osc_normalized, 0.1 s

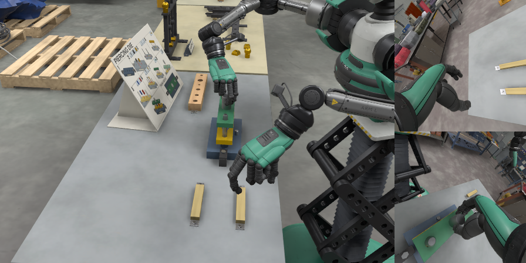R 453 -114 163, -2 -1 -100, -25 97 -1, 24, tips 14 25 124, 23 64 125, 6 64 125, -10 42 56, -22 42 51. L 500 396 214, 0 0 -100, -98 -20 0, 67, tips 15 -6 124, 24 -88 126, 7 -87 126, -10 -41 66, -21 -39 60. Base. Camera 732 1114 782, -13 -85 -51, -99 14 0

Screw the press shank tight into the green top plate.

[0.002, 0.001, -0.002, 0.004, -0.001, -0.308, 0.81, 0.000, 0.000, 0.000, 0.000, 0.000, 0.000, 0.000, 0.000, 0.000, 0.000, 0.000, 0.000, 0.000, 0.000, 0.000, 0.000, 0.000, 0.000, 0.000, 0.000, 0.000, -0.39, 0.000, 0.000, 0.000, 0.000, 0.000, 0.000, 0.000, 0.000, 0.000, 0.000, 0.000, 0.000, 0.000, 0.000, 0.000, 0.000, 0.000, 0.000]
